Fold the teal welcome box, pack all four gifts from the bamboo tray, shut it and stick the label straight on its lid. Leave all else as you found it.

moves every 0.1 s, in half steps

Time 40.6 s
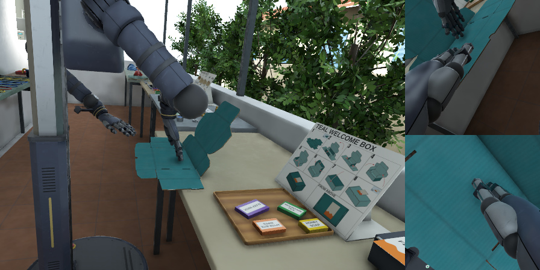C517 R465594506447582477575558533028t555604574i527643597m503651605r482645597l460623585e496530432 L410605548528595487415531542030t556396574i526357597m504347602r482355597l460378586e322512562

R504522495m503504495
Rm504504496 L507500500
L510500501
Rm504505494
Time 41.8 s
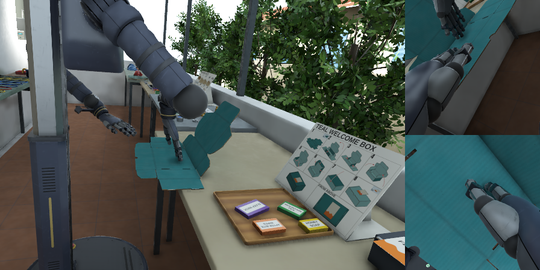C517 R465594506447581477575558532039t569593578i527643597m504653603r482645597l460623585e496531432 L411605547528595487415531542030t556396574i526357597m504347602r482355597l460378586e322512563

Rt527475500
Rt520471500
Rt513468505
Rt506467510
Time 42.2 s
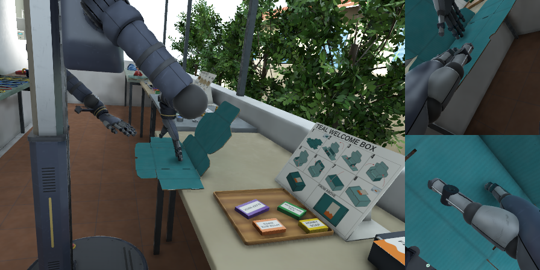C517 R465594506447581477575558532076t601557580i527643597m504653603r482645597l460623585e496531432 L411605547528595487415531542030t556396574i526357597m504347602r482355597l460378586e322512563

Rt499467513
Rt494468512
Rt494470507
Rt496471501
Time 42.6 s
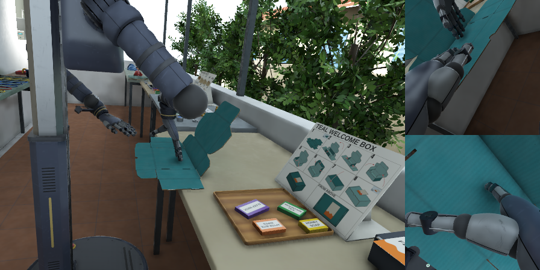C517 R465594506447581477575558532096t598521594i527643597m504653603r482645597l460623585e496531432 L411605547528595487415531542030t556396574i526357597m504347602r482355597l460378586e322512563

Rt497474496 L505502501
Rt494473495 L504514484
Rt493475495 L503530461
Rt496484495 L501540451499500498500
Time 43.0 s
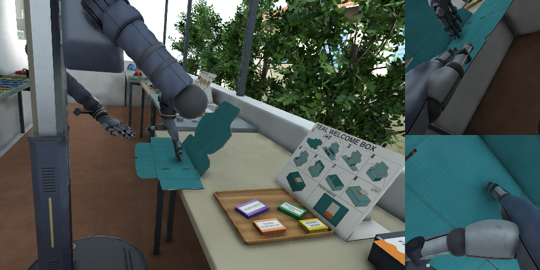C517 R465594506447581477575558532096t591482591i527643597m504653603r482645597l460623585e496531432 L411608543528595487415531542030t556396574i526357597m504347602r482355597l460378586e323514559

Rt494491500 L500542449
Rt486493507 L503548457
Rt482495511 L505556469498500501500
Rt481496511 L513560479
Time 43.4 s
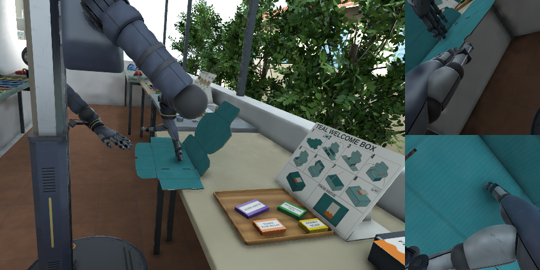C517 R465594506447581477575558532096t580472595i527643597m504653603r482645597l460623585e496530432 L410616535529595486415532542030t556396574i526357597m504347602r482355597l460378586e327521548

Rt480497510 L518556480e531542486
Rt479498509 L530536480e526534506
Rt480498507 L543514482500500500500e520526514
Rt481499505 L552500482
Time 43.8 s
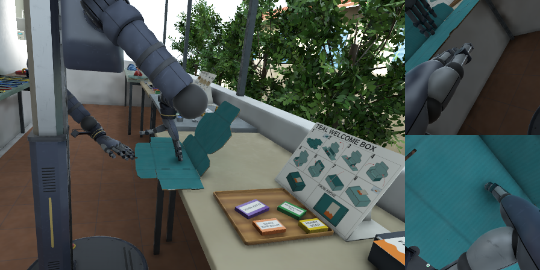C517 R465594506447581477575558532096t550468609i527643597m504653603r482645597l460623585e496530432 L416626529530594486415533541030t556396574i526357597m504347602r482355597l460378586e332529547

Rt481499504 L552492482
Rt481499502 L535482489500500504500
Rt480499501 L514472496502500508500
Rt486498499 L502464499503500510500l499499499e491484568
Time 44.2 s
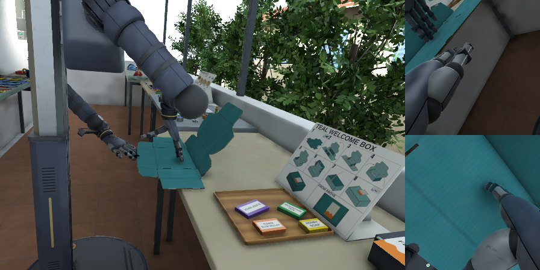C517 R466594506446581477574559532096t528470615i527643597m505657598r482645597l460623585e496530432 L422624527528595486414531541030t556396574i526357597m504347602r482355597l461378586e333530555

L502456499504500507500e483478519
Rm503499501 L507450500504500507500r500499499l500498498e478474446
Rt499499499 L512450500505500509500r500499498e480474410
L515448503507500512500r500499498l500497497e490480415
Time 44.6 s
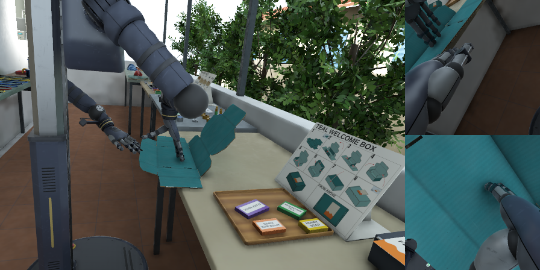C517 R466594506446581476574559532096t518469614i527643597m506660593r482645597l460623585e496530432 L422613527521597490412523542030t556396574i526357597m504347602r483356599l460379588e329525549

L525444507507502512500l500497496e501490426
L538446513508502514500l500497495e514502425
L545450513508500514500l500497495e529514426
L554458513508500514500l500496494e544530435
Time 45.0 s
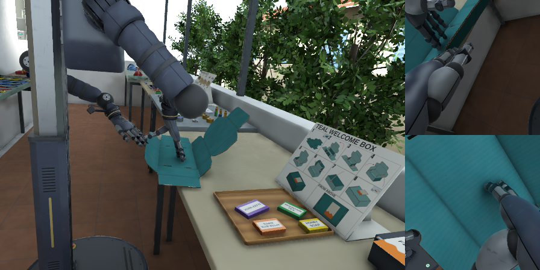C517 R466594507446581476574559532096t517469614i527643597m507662590r482645597l460623585e496530432 L427604529512599494411513543030t556396574i526357597m504347602r483357600l460379588e332525533

L559468514508500514500l500496494
L565482516507500517500l500496494e563558482
L566496515507502517500r498496495l499497494e566568515
L562512515509502516500r497495495l500500499e565568532
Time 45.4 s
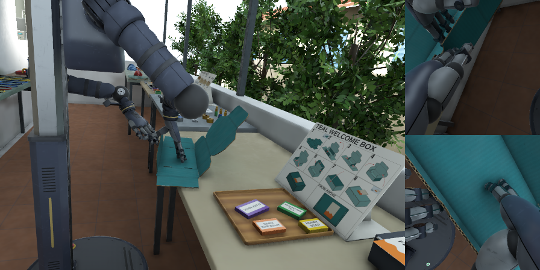C517 R467595506445580476573560532096t517469614i527643597m508664586r482645597l460623585e496530432 L439598532499600500410499544029t556396574i526357597m505347603r485357600l461377585e344536529

L554524513507500517500r496496496l500501500e564560535
L540532509507500517500r495497497l500501501e557548534
L526532506506500515500m499500500r496499498l500501501e540534537
L495508499502500503500r500501501l499498497e491506552
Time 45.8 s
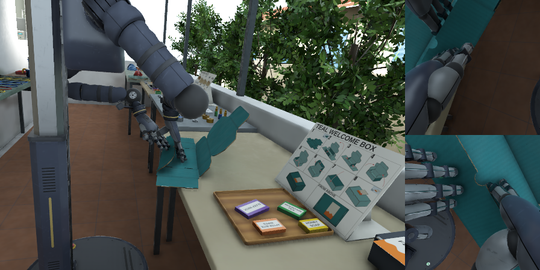C517 R467595506445580476573560532096t517469614i527643597m506665585r482645597l460623585e496530432 L447602535491599505411489544031t556396574i526357597m507343598r481352594l461380589e354546537

L465484492495500491500m496503504r501501501l499497496e445474569
L445478485489500485500m496504504r501499499e423450570
L434484483488500484500m497503503r501499499e419434552
L432504482490500483500m500501500r500499498e427432538
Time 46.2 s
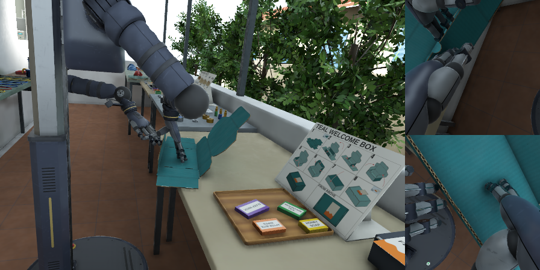C517 R467595506445580476573560532096t517469614i527643597m506665585r482645597l460623585e496530432 L440599532500600501410500544029t556396574i526357597m503347602r482355598l461380589e339536550

L434520483492500482500m501499499r500498497
L433524500492500486500
L429520525494500490500r500498498
L428506551495500491500r500498498
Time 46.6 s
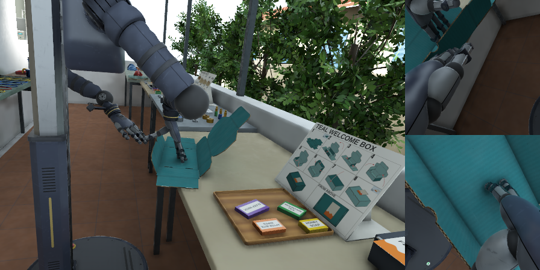C517 R467595506445580476573560532096t517469614i527643597m507665585r482645597l460623585e496530432 L424602532513599494411514543030t556396574i526357597m504347602r482355598l461380589e328522562

L431494565496500493500r500498497
L456492548r500498497
L483498519
Lr500498498
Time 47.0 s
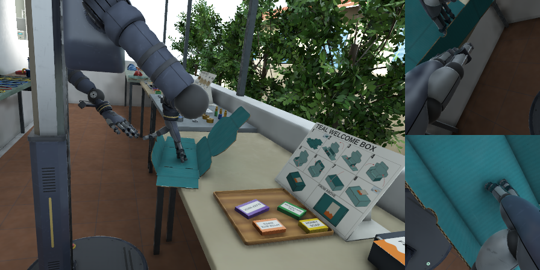C517 R467595506445580476573560532096t517469614i527643597m506665585r482645597l460623585e496530432 L414601541516598492411518543030t556396574i526357597m504347602r483355598l461380588e326511579

hold
Lr500498497
L503500501r500500499
Lt502501501i500501501r500502501
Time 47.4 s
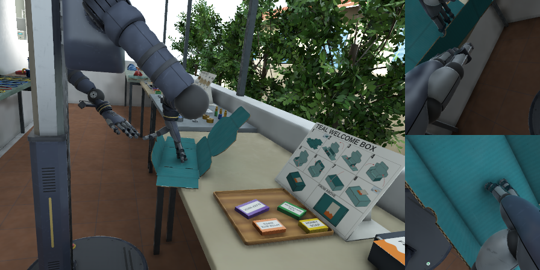C517 R467595506445580476573560532096t517469614i527643597m506665585r482645597l460623585e496530432 L414601541516598492411518543030t556396574i526357597m504347602r482354596l461380588e326511579

Lt517516510i499508509m500506506r500503504
Lt521544528i497516516m500520516r501509510l501499499
Lt502572543i495531522m500529519r503521517l505506506
Lt461587540i496524516m500530514r504525517l508511510
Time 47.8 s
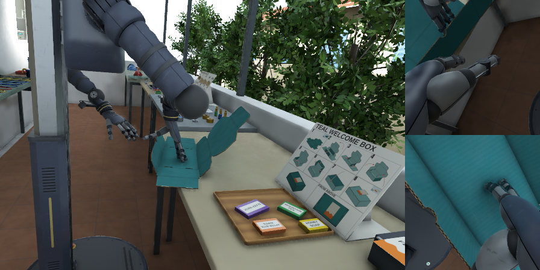C517 R467595506445580476573560532096t517469614i527643597m506665585r482645597l460623585e496530432 L414601541516598492411517543053t576438602i523375614m504366617r484365608l463382591e326511578

Lt442573521m500523508r504526514l508512510
Lt457538506i499509504m500515504r502518508l506508506
Lt482520497m500509502
Lt491508497m500505500
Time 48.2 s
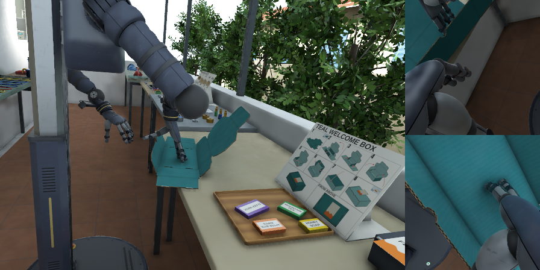C517 R467595506445580476573560532096t517469614i527643597m506665585r482645597l460623585e496530432 L414601541516598492411517543096t521507625i521393624m504391626r487392621l471395602e326511578

hold
Lt496489501i501489495m500488497r499489496l498495497
Lt498478502i502490496m500487497r498485494l496492495
Lt499465502i502490495m500489497
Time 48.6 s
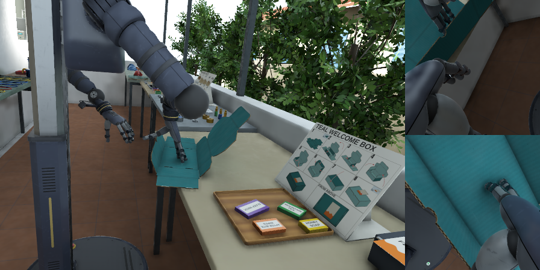C517 R467595506445580476573560532096t517469614i527643597m506665585r482645597l460623585e496530432 L414601541516598492411517543096t515500625i522385620m504383623r486383618l470391599e326511578

Lt500469500i501493496m500492498
Lt501478499
hold
Lm500499500
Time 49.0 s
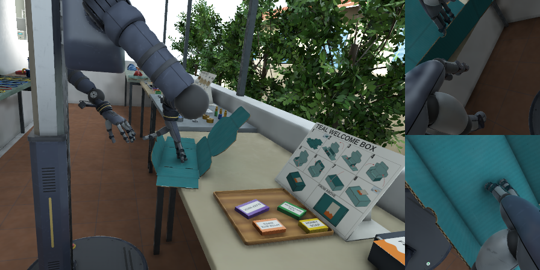C517 R467595506445580476573560532096t517469614i527643597m506665585r482645597l460623585e496530432 L414601541516598492411517543075t515469625i523381618m504376621r486378616l468388597e326511578

Lm500499500
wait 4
L498500501
L494502501
hold
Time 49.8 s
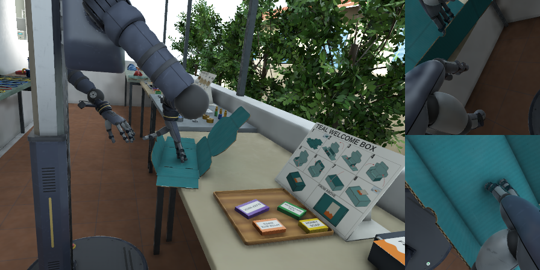C517 R467595506445580476573560532096t517469614i527643597m506665585r482645597l460623585e496530432 L413602541516598492411517543075t515467624i523381618m504375621r486378616l468388597e326511579

hold
hold
hold
Le496500486
Le492502474
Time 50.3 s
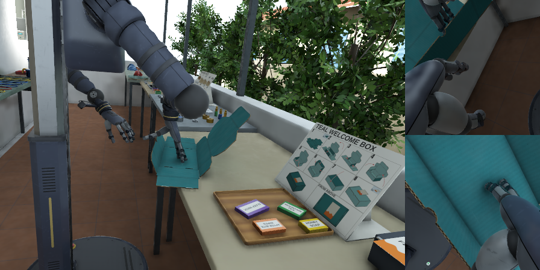C517 R467595506445580476573560532096t517469614i527643597m506665585r482645597l460623585e496530432 L413601541516598492411518543075t515467624i523381618m504375621r486378616l468388597e325511578

Le491502468
Le489502465
Le490502459
Le489502453
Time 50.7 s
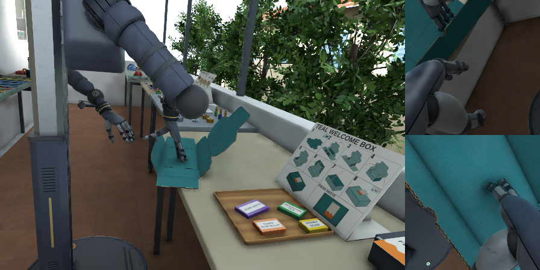C517 R467595506445580476573560532096t517469614i527643597m506665585r482645597l460623585e496530432 L413601541516598492411518543075t515467624i523381618m504375621r486378616l468388597e323511571

Le491504445
Le493506437
Le496506429
Le500508419
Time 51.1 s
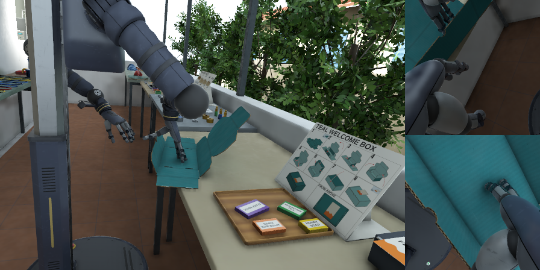C517 R467595506445580476573560532096t517469614i527643597m506665585r482645597l460623585e496530432 L413601541516598492411518543075t515467624i523380618m504375621r486378616l468388597e322512558

Le505510414
Le511510411
R493506495 L503498505e515512422
R494486497496500509500 L515482542497502502500e508518502
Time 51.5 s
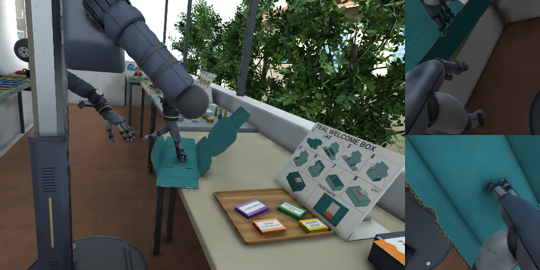C517 R467595506445580476573560532096t517469614i527643597m506665585r482645597l460623585e496530432 L413601541516598492411518543075t515467624i523380618m504375621r486378616l468388597e323514540

R494466501497504506500 L531462586491504505500e510530566
R500474512501510497500 L539452611488504507500e517538594
R504498519505516485500 L541452615488504507500e525536603
R501516518507520480500 L541452610488504507500e530530612
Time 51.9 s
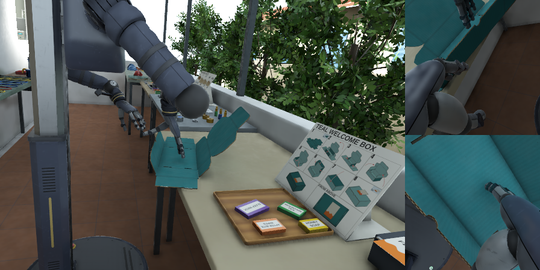C517 R467591509448584482579555526096t517469614i527643597m508657598r482645597l460623585e496530433 L422591565511598483412517545075t515467624i523380618m504375621r486378616l468388597e327521557

R502518515507520480500 L542454605485502506500
R502526511505516485500 L546466587477496511500
R502534508503508489500 L550480563468490516500
R500538504501504495500 L551492540464484518500
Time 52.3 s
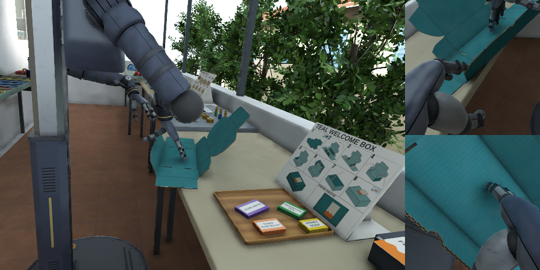C517 R467598511456589489587546520096t517469614i527643597m508657598r482645597l460623585e493534434 L432584581503594465409517537075t515467624i523380618m504375621r486378616l468388597e336527579

R501536502 L547498521462482518500
R501528497 L544504512462482518500
L544508509463482519500
L547508510463482519500
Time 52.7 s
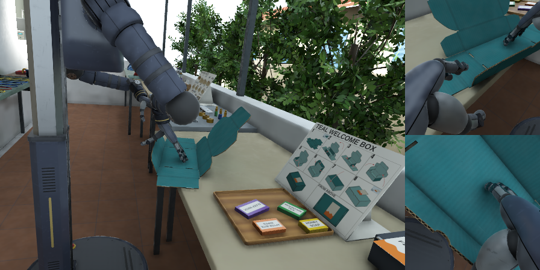C517 R467600512460591491589541520096t517469614i527643597m508660594r482645597l460623585e491536435 L440584582497580440403512520075t515467624i523380618m504375621r486378616l468388597e348533587

L547508510463482519500
L546508508463480519500
L543508507463480519500
L543510507462482518500
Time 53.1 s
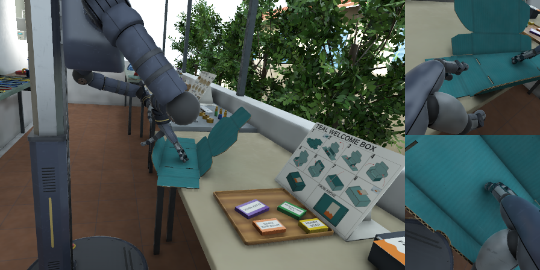C517 R467600512461592491589540520096t517469614i527643597m508660593r482645597l460623585e491536435 L449585583497559419400502504075t515467624i523380618m504375621r486378616l468388597e358539590

L543510507463482517500
L529506506477488511500
L513502502
hold
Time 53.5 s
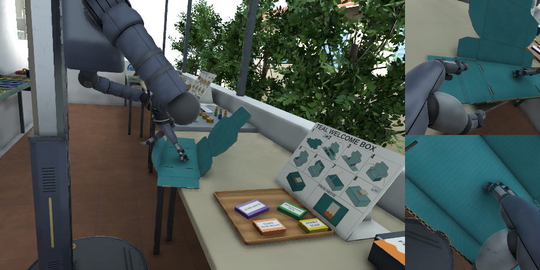C517 R467600512461592491589540520096t517469614i527643597m508660593r482645597l460623585e491536435 L454586584500547412400495498075t515467624i523380618m504375621r486378616l468388597e364542591

hold
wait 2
L504502502
L505502501
hold
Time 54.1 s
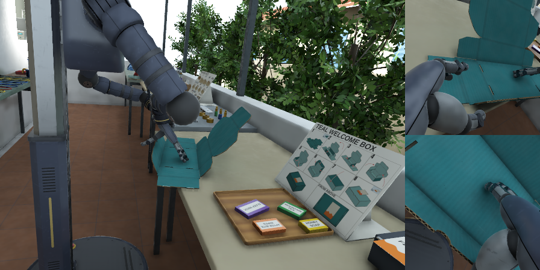C517 R467600512461591491589540520096t517469614i527643597m508660593r482645597l460623585e491536435 L454586584500547412400496498075t515467624i523380618m504375621r486378616l468388597e364542591

hold
hold
L517534486
L530564469
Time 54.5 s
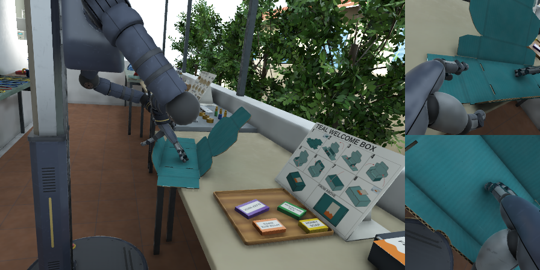C517 R467600512461591491589540520096t517469614i527643597m508660593r482645597l460623585e491536435 L456590581500547412400495498075t515467624i523380618m504375621r486378616l468388597e366543590

L528554449
L519526441
L517510437
L522504443
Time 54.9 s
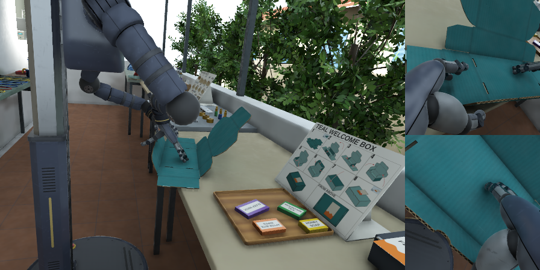C517 R467600512461591491589540520096t517469614i527643597m508660593r482645597l460623585e491536435 L460596569500547412400496498075t515467624i523380618m504375621r486378616l468388597e368547584

L542502464
L561500485
L569500492
L567500489t500496498
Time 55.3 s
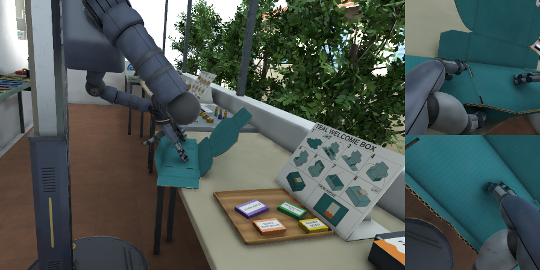C517 R468601512460591491589541520096t517469614i527643597m508661592r482646597l460623585e491536435 L472596565499547412400495498077t515469625i523380618m504375621r486378616l468388597e376550582

Rr500499501 L557500471t498495498
L547500454t497495498
Rm501495508 L530502444t496497499
L515502438
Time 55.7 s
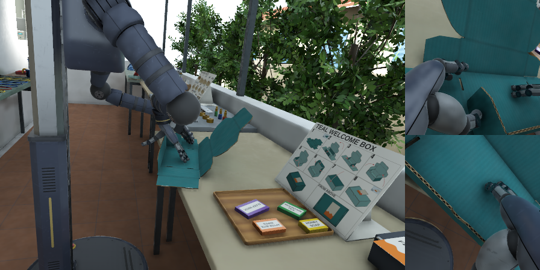C517 R468601512460591491589541520096t517469614i527643597m508661591r482646597l460623585e491536435 L480596555499547412400495498072t511465623i523380618m504375621r486378616l468388597e383553580

L498502437
L489500442500498500500t502500500
L480502449t504501500
L479500464t506501501
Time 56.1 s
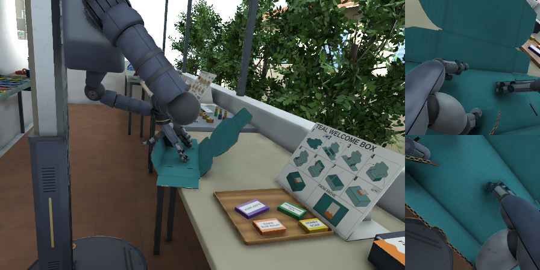C517 R468601512460591491589541520096t517469614i527643597m508661591r482646597l460623585e491536435 L478596544500547412400495497071t512463622i523380618m504375621r486378616l468388597e378554574

L500500512t506502501
Rm500494508r500499500 L523502560
L532502590500496500500t501501500
Rr499500500 L523502600500492500500t498500500
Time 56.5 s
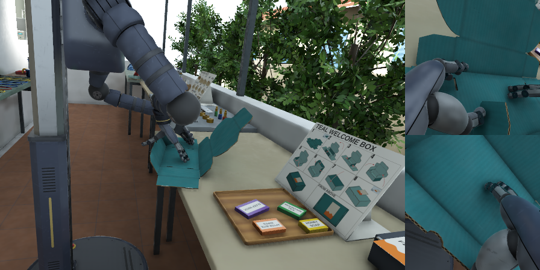C517 R468601512460591491589541520096t517469614i527643597m508661591r482645596l460623585e491536435 L480596553501547412400495496072t518465623i523380618m504375621r486378616l468388597e382553577

Rr500500501 L514500603500490500500t499500500
Ri500500499 L512500597500490500500
Rm500495507 L533502578
L562502554501502502500
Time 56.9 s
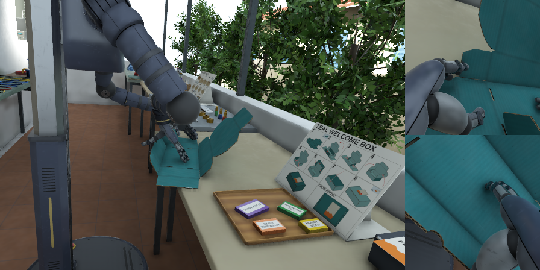C517 R468601512460591491589541520096t517469614i527643596m508661591r482646596l460623585e491536435 L486596575507547412401496490072t516465623i523380618m504375621r486378616l468388597e388552585

Rm500495508 L584500532501510502500
Ri500500501 L588500512500512500500
L561500478500508500500
L525502451
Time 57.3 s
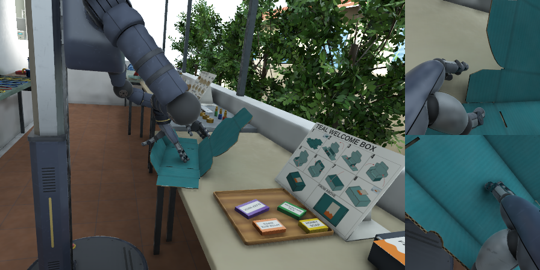C517 R468601512460591491589541520096t517469614i527644597m508661592r482646597l460623585e491536435 L500596574500546411400495497072t517465623i523380617m504375621r486378616l468388597e407550588

L486502448503500501500
L458500460
L438502473i500499499
L428506479i499500500
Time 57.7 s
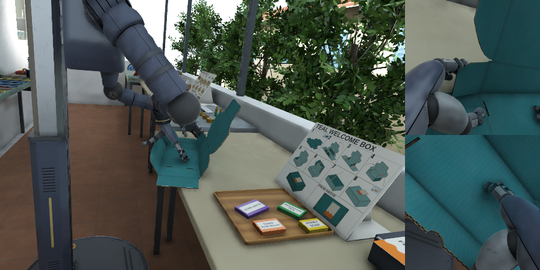C517 R468601512460591491589541520096t517469614i527644597m507661592r482646597l460623585e491536435 L492595567502548412400497496075t517465623i525374614m504375621r486378616l468388597e397552584

Rm501495507 L428506468
L437506451i496502501
L455498443
Rm500494508 L469496439i498501500
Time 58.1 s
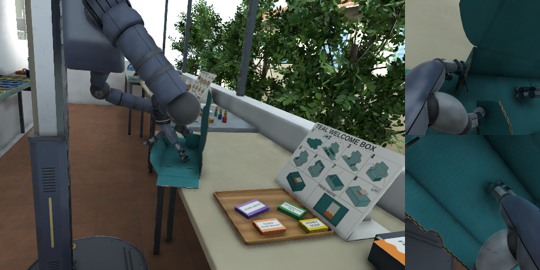C517 R468601512460591491589541520096t517469614i527644597m508661591r482646597l460623585e491536435 L479595557501548412400495496074t517464623i521377615m504375621r486378616l468388597e382553580

Rr499500500 L490498434
L509498432498502501500t498500500i499500500
L524500438t496500500i499499500
Rm501494509r500499500 L527502454t494499499m501502500
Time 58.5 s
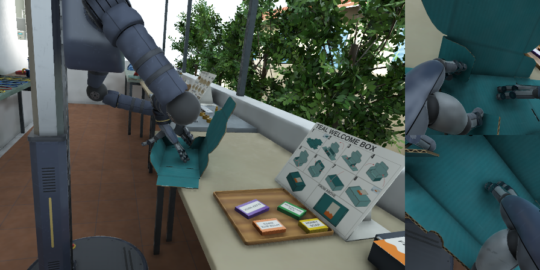C517 R468601512460591491589541520096t517469614i527644597m508661591r482646596l460623585e491536435 L480594545500547412400495497073t514464623i520379617m504374621r486378616l468388597e381554574

L506502499t495499499
L482500541
Ri499500500r500500501 L471502565t500501501
Rm500495507 L475504572t504502501m500498501
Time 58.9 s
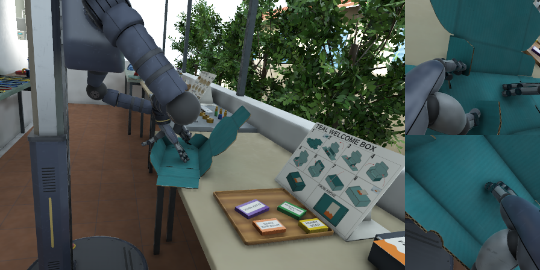C517 R468601512460591491589541520096t517469614i527644597m508661591r482646596l460623585e491536435 L478594552500547412400495497071t510463622i519378616m505376621r486378616l468388597e379553577

L484504572t506502501m499499500
L490504575t505501500
L492506578t503500500
Rm500495508 L494506573
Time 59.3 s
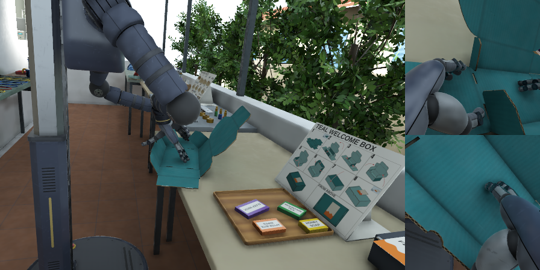C517 R468601512460591491589541520096t517469614i527644597m508661591r482646596l460623585e491536435 L475595567500547412400495497073t516464623i519378616m504375621r486378616l468388597e380551583

L497504546t501500500
hold
hold
Rm501495507
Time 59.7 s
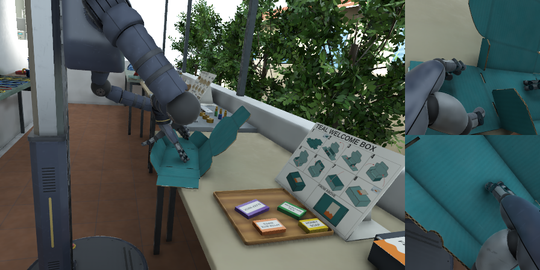C517 R468601512460591491589541520096t517469614i526644597m508661591r482646596l460623585e491536435 L474596572500547412400495497073t517464623i519378616m504375621r486378616l468388597e381550586

hold
hold
hold
Ri501500500 L500502500
hold
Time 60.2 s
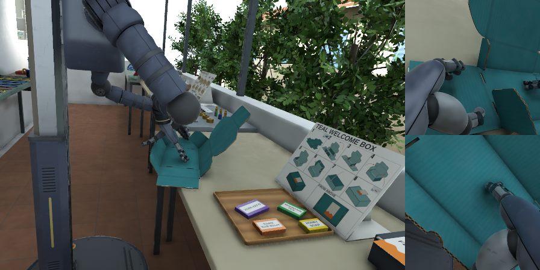C517 R468600512460591491589540520096t517469614i526644597m508660593r482645597l460623585e491536435 L474596572500547412400495497073t517464623i519378616m504375621r486378616l468388597e381550586

Rm500497505
hold
hold
Rr500499501 L505498504520506502500
Rm501495507r500499501 L507494505538512506500
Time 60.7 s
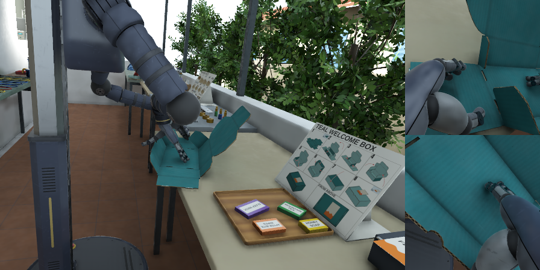C517 R468601512460591491589541520096t517469614i527644597m508661591r482646597l460623585e491536435 L474596573497555417400494500073t517464623i519378616m504375621r486378616l468388597e381550587

L508492507545514506500
L507494508545516506500
L507494508545516506500
L507494505547514505500
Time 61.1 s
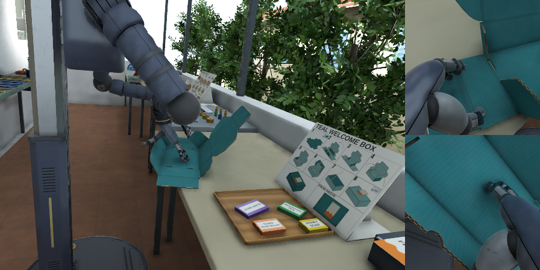C517 R468601512460591491589541520096t517469614i527644597m508661591r482646597l460623585e491536435 L475595575486579441401488508073t517464623i519378616m504375621r486378616l468388597e381545594

L507496505547514505500
L506498503544516504500
Rm500495508 L507506505541514506500
R498510497 L506518503535512505500
